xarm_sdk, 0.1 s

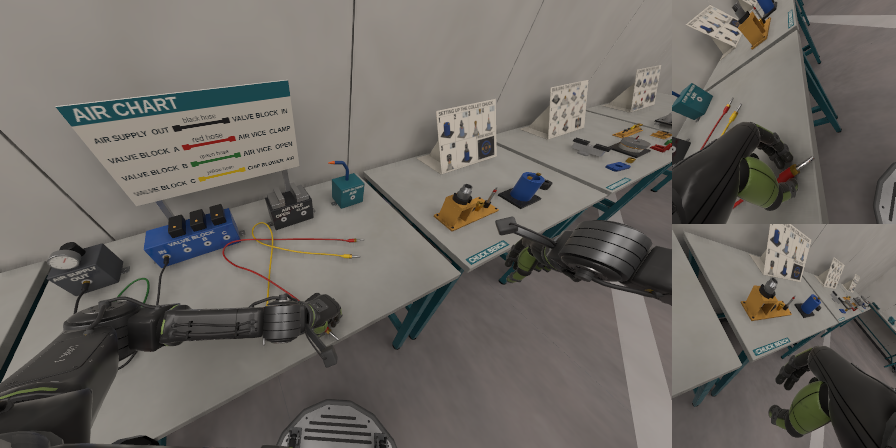R 407 -379 202, 1 0 -100, 86 -51 1, 28, tips 15 25 124, 24 68 125, 6 68 125, -10 40 66, -21 39 60. L 334 40 15, -3 3 -100, -79 61 4, 20, tips 15 -29 124, 23 -65 125, 6 -63 125, -10 -41 66, -21 -39 59. Base. Camera 103 2 629, 71 4 -70, 5 -100 0
right.set_servo_cartesian([406.8, -378.5, 202.3, 179.6, -0.1, 59.6])
right.set_gripper_position(245)
right.move_thumb(15.1, 25.4, 124.0)
right.move_index(23.7, 68.1, 125.2)
right.move_middle(6.4, 68.1, 125.0)
right.move_ring(-9.5, 40.3, 66.0)
right.move_little(-21.5, 38.8, 59.7)
left.set_servo_cartesian([334.1, 39.7, 15.2, 177.7, 0.1, -127.6])
left.set_gripper_position(180)
left.move_thumb(15.0, -28.8, 124.2)
left.move_index(23.5, -64.8, 125.3)
left.move_middle(5.9, -63.4, 125.3)
left.move_ring(-9.6, -40.6, 65.8)
left.move_little(-21.3, -38.7, 59.5)
base.move(0.0, 0.0, 0.0)

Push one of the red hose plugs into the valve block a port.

right.set_servo_cartesian([406.6, -378.0, 202.7, 179.5, -0.1, 59.6])
right.set_gripper_position(248)
right.move_thumb(15.0, 25.0, 124.0)
right.move_index(23.6, 68.3, 125.0)
right.move_middle(6.4, 68.0, 125.1)
right.move_ring(-9.5, 40.4, 65.3)
right.move_little(-21.4, 38.8, 59.5)
left.set_servo_cartesian([333.1, 40.8, 12.8, 177.3, 0.1, -127.6])
left.set_gripper_position(116)
left.move_thumb(15.0, -32.2, 124.2)
left.move_index(23.5, -60.4, 125.3)
left.move_middle(5.9, -58.5, 125.4)
left.move_ring(-9.6, -40.3, 65.2)
left.move_little(-21.2, -38.7, 59.5)
base.move(-0.1, -0.1, 0.0)
